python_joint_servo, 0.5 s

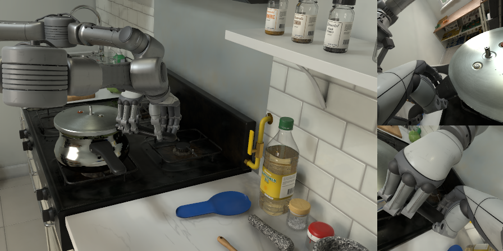R joints 74 83 -80 117 83 -39 12, 639 -314 1095, 3 -2 -100, 75 66 1, 30, tips 14 25 134, 24 71 135, 6 71 135, -11 68 131. L joints 93 4 -67 57 120 -78 -72, 571 -241 1098, 3 -5 -100, 75 66 -1, 40, tips 14 -21 134, 26 -77 135, 7 -76 135, -11 -75 131. Torso joints 813. Base. Camera 189 -1244 1561, 46 80 -39, 87 -48 4
right.servo_j([1.293, 1.447, -1.401, 2.034, 1.451, -0.679, 0.215])
right.gripper.move(0.030)
right.move_thumb(0.014, 0.025, 0.134)
right.move_index(0.024, 0.071, 0.135)
right.move_middle(0.006, 0.071, 0.135)
right.move_ring(-0.011, 0.068, 0.131)
left.servo_j([1.623, 0.075, -1.168, 1.001, 2.092, -1.359, -1.254])
left.gripper.move(0.040)
left.move_thumb(0.014, -0.021, 0.134)
left.move_index(0.026, -0.077, 0.135)
left.move_middle(0.007, -0.076, 0.135)
left.move_ring(-0.011, -0.075, 0.131)
torso.move(0.813)
base.move(0.000, 0.000, 0.000)

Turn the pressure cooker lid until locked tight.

right.servo_j([1.275, 1.517, -1.446, 2.122, 1.292, -0.658, 0.425])
right.gripper.move(0.015)
right.move_thumb(0.015, 0.068, 0.116)
right.move_index(0.022, 0.045, 0.126)
right.move_middle(0.006, 0.059, 0.131)
right.move_ring(-0.011, 0.061, 0.128)
left.servo_j([1.634, 0.022, -1.150, 0.948, 2.094, -1.429, -1.343])
left.gripper.move(0.025)
left.move_thumb(0.017, -0.066, 0.116)
left.move_index(0.023, -0.050, 0.126)
left.move_middle(0.006, -0.061, 0.129)
left.move_ring(-0.011, -0.068, 0.130)
